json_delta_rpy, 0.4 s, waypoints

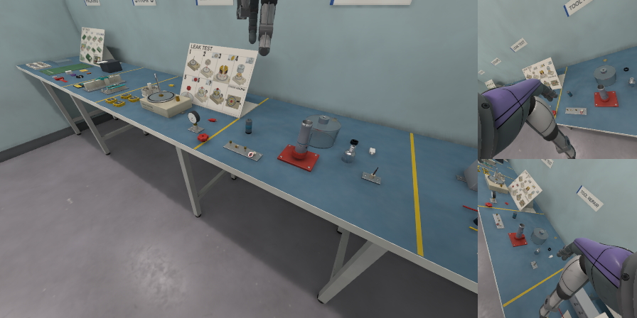R 410 -442 356, 0 0 -100, 100 0 0, 96, tips 15 -12 123, 24 105 124, 6 106 125, -10 40 66. L 549 -34 376, 0 0 -100, -100 0 0, 96, tips 15 12 123, 23 -106 124, 6 -106 125, -10 -40 67. Base. Head 0 40. Camera 201 0 418, 77 0 -64, 0 -100 0

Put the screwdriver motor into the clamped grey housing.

{"right": {"position": {"x": 1.7, "y": 0.1, "z": -0.6}, "rotation": {"roll": 0.0, "pitch": 0.1, "yaw": 0.0}, "thumb": {"thumb_x": -0.1, "thumb_y": 0.3, "thumb_z": 0.1}, "index": {"index_x": 0.1, "index_y": 0.1, "index_z": 0.0}, "middle": {"middle_x": -0.7, "middle_y": 0.0, "middle_z": 0.0}, "ring": {"ring_x": 0.0, "ring_y": -0.5, "ring_z": 0.4}}, "left": {"position": {"x": 1.7, "y": -0.1, "z": -0.9}, "rotation": {"roll": 0.0, "pitch": 0.1, "yaw": 0.0}, "thumb": {"thumb_x": 0.0, "thumb_y": -0.3, "thumb_z": 0.1}, "index": {"index_x": -0.7, "index_y": -0.1, "index_z": -0.1}, "middle": {"middle_x": -0.4, "middle_y": 0.0, "middle_z": 0.0}, "ring": {"ring_x": 0.1, "ring_y": -0.1, "ring_z": 0.2}}, "base": {"forward": 65.4, "left": 35.0, "turn_left": -11.9}, "head": {"pan": -0.1, "tilt": 0.0}}
